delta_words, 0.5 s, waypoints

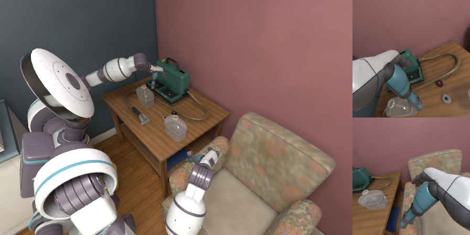R 129 819 582, -31 70 64, 90 0 44, 119, tips 21 -14 152, 30 130 154, 6 130 154. L -128 760 1210, 6 100 6, -63 9 -77, 119, tips 21 14 152, 30 -130 154, 6 -130 154. Base. Camera 1797, 0 68 73, 100 0 0

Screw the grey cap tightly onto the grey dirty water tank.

R near 1t500500500i500500500m500500500 L right 0t500500500i500500500m500500500 B502567532
